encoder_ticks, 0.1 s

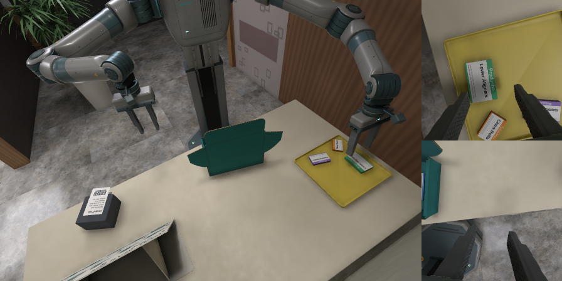R joints 74 57 -75 121 83 -95 62, 511 -301 248, 0 0 -100, 1 -100 0, 50. L joints 65 45 -73 64 72 -74 28, 729 457 95, 13 1 -99, 18 -98 1, 72. Torso joints 830. Base. Camera 1138 -107 790, -67 3 -74, 20 97 -14
2888,2699,1191,3421,2993,965,2750,50,2786,2565,1212,2779,2867,1208,2371,72,830,0,0,2048

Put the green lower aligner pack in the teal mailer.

2889,2699,1191,3422,2994,964,2751,50,2765,2532,1218,2673,2866,1256,2305,72,830,0,0,2048
